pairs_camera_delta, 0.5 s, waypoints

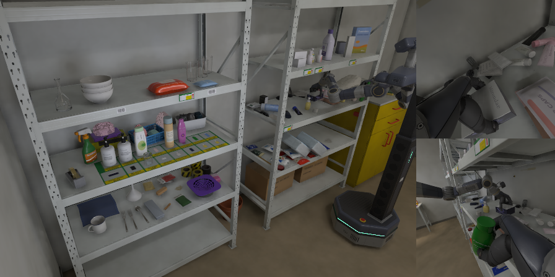R 1354 -410 2446, -36 91 -23, -93 -33 15, 29, tips 15 26 124, 23 70 125, 6 70 125, -10 43 56, -22 42 51. L 995 -409 2603, 14 81 57, 55 41 -73, 77, tips 15 -2 124, 24 -94 125, 6 -93 126, -10 -42 60, -22 -40 55. Base. Camera 942, 0 -88 -47

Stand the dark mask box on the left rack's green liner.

R: position x=-1 y=+0 z=-1 grip=-15 thumb thumb_x=+3 thumb_y=+24 thumb_z=-8 index index_x=-1 index_y=-13 index_z=-4 middle middle_x=+0 middle_y=-10 middle_z=-3 ring ring_x=+0 ring_y=+0 ring_z=+0 little little_x=+1 little_y=+0 little_z=+0 | L: position x=+6 y=+36 z=-113 rotation rx=+1.5 ry=-0.8 rz=-0.2 grip=-15 thumb thumb_x=+0 thumb_y=-5 thumb_z=+0 index index_x=+0 index_y=+4 index_z=+1 middle middle_x=+0 middle_y=+3 middle_z=+0 ring ring_x=+0 ring_y=+0 ring_z=+0 little little_x=+1 little_y=+0 little_z=-1 | base forward=+0 left=+0 turn_left=+0.0
